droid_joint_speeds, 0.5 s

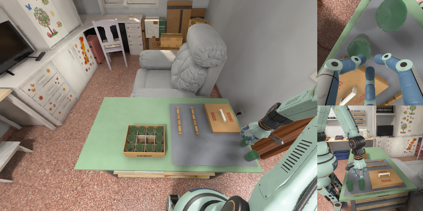R joints 38 35 111 6 31 -143, 367 -289 908, 0 1 -100, -18 98 1, 17, tips 0 -17 146, 15 8 147, -14 8 146. Torso joints 320. Base. Camera 45 214 1567, 64 4 -77, 6 -100 0

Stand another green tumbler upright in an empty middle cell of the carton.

[0.00, 0.09, 0.00, 0.02, -0.09, -0.02, 0.93, 0.000, 0.010, 0.000, -0.010, -0.006, 0.000, 0.008, -0.004, 0.000, 0.000, 0.000, 0.000, 0.000]
